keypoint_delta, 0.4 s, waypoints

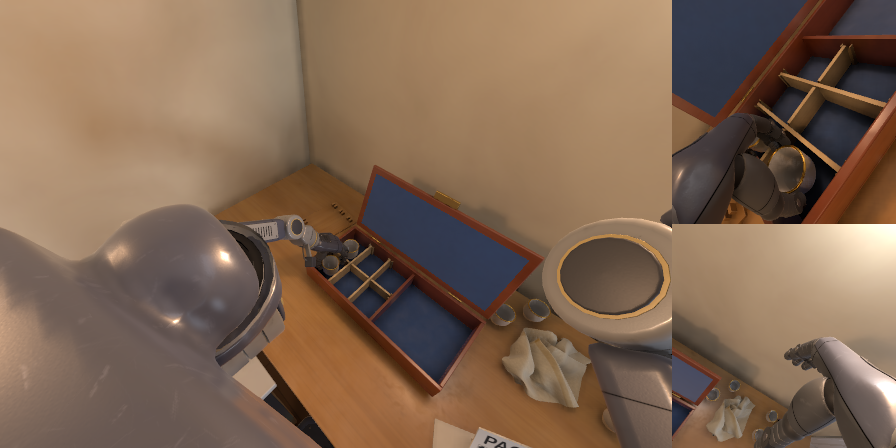R 431 120 231, 0 100 0, 71 0 70, 96, tips 15 -12 123, 21 106 124, 4 106 125, -13 107 122, -28 104 102. L -17 723 489, 0 100 0, -93 0 -36, 58, tips 15 -10 124, 24 -83 125, 6 -83 125, -10 -41 64, -22 -40 58. Base. Head 45 47. Camera 1561, 0 74 68, 100 0 0

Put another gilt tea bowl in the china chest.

R500500500 L499473500504501501495501497t500500500i500500500m500500500r500501501l500501502 B500500500 E499500
